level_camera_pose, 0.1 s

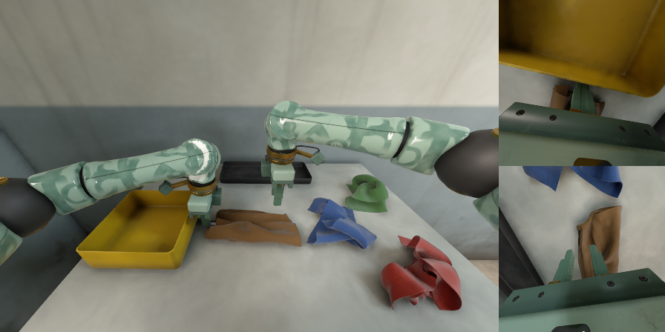R 76 317 352, 0 100 0, 1 0 -100, 30. L -124 386 325, -7 100 0, -1 0 100, 0. Base. Head 0 32. Camera 1244, 0 52 85, 100 0 0
R519579338500600500501500400030 L469596331493600500499500600000 B500500500 E500500

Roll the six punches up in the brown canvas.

L470596331497600500499500600000 E499500
